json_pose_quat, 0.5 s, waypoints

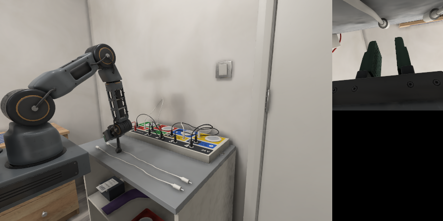R 404 187 829, 1 87 -50, -100 1 -1, 26. Base. Camera -15 -639 1140, 74 65 -18, 66 -75 -3
{"arm": {"position": [0.404, 0.187, 0.829], "rotation": [0.356, -0.611, 0.614, 0.350], "gripper": 0.026}, "base": [0.000, 0.000, 0.000]}

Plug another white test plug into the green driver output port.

{"arm": {"position": [0.403, 0.188, 0.802], "rotation": [0.353, -0.612, 0.616, 0.349], "gripper": 0.020}}
